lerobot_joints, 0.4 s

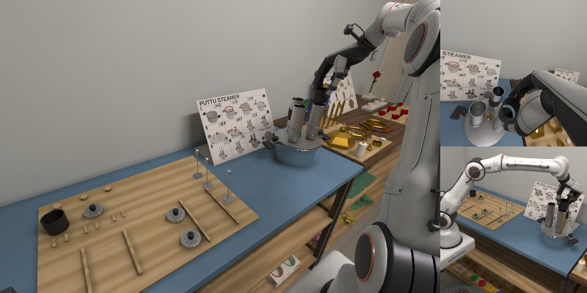R joints 57 28 62 9 74 -51, 546 -514 340, 11 20 -97, 87 -50 0, 53, tips 21 28 177, 34 102 178, 9 102 178, -15 61 79, -31 60 72. Torso joints 527. Base. Camera 79 341 571, 70 -51 -50, -58 -82 2
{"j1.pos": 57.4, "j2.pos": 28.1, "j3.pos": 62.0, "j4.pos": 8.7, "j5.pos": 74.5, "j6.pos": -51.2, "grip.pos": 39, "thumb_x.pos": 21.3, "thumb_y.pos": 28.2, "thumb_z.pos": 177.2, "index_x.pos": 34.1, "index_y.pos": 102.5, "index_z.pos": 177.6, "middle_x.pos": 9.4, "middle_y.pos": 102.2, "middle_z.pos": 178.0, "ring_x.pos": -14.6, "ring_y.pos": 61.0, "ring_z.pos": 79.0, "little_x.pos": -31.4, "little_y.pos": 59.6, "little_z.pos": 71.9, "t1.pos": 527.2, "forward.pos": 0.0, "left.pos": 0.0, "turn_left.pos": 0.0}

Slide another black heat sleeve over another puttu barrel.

{"j1.pos": 57.5, "j2.pos": 28.0, "j3.pos": 63.4, "j4.pos": 9.6, "j5.pos": 73.2, "j6.pos": -51.7, "grip.pos": 28, "thumb_x.pos": 21.5, "thumb_y.pos": 39.4, "thumb_z.pos": 175.7, "index_x.pos": 33.6, "index_y.pos": 98.0, "index_z.pos": 176.8, "middle_x.pos": 9.2, "middle_y.pos": 95.5, "middle_z.pos": 176.1, "ring_x.pos": -14.2, "ring_y.pos": 60.7, "ring_z.pos": 79.4, "little_x.pos": -30.7, "little_y.pos": 59.5, "little_z.pos": 71.9, "t1.pos": 527.2, "forward.pos": 0.0, "left.pos": 0.0, "turn_left.pos": 0.0}
